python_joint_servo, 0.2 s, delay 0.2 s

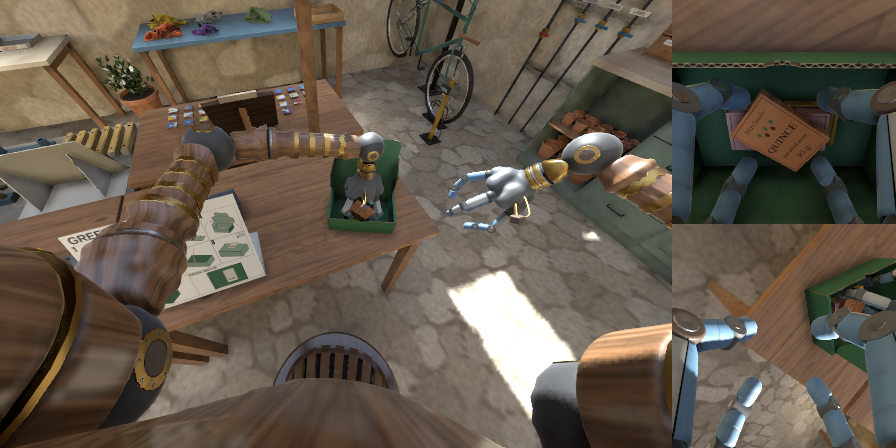R joints 84 83 -91 120 103 -70 2, 566 -334 999, 12 48 -87, 84 42 35, 80, tips 0 -50 179, 50 0 179, 0 50 179, -49 0 179. L joints 19 81 -100 92 81 -80 31, 660 -37 848, 0 0 -100, -72 69 0, 95, tips 0 57 179, 58 0 179, 0 -57 178, -57 0 179. Torso joints 308. Base. Camera 108 4 1541, 56 6 -83, 10 -99 0
right.servo_j([1.465, 1.455, -1.587, 2.096, 1.806, -1.216, 0.039])
right.gripper.move(0.080)
right.move_thumb(0.000, -0.050, 0.179)
right.move_index(0.050, 0.000, 0.179)
right.move_middle(0.000, 0.050, 0.179)
right.move_ring(-0.049, 0.000, 0.179)
left.servo_j([0.332, 1.414, -1.746, 1.609, 1.405, -1.402, 0.540])
left.gripper.move(0.095)
left.move_thumb(0.000, 0.057, 0.179)
left.move_index(0.058, 0.000, 0.179)
left.move_middle(0.000, -0.057, 0.178)
left.move_ring(-0.057, 0.000, 0.179)
torso.move(0.308)
base.move(0.000, 0.000, 0.000)

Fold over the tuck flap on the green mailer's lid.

right.move_thumb(0.000, -0.049, 0.179)
right.move_index(0.049, 0.000, 0.179)
right.move_middle(0.000, 0.049, 0.179)
left.servo_j([0.338, 1.432, -1.722, 1.626, 1.422, -1.428, 0.544])
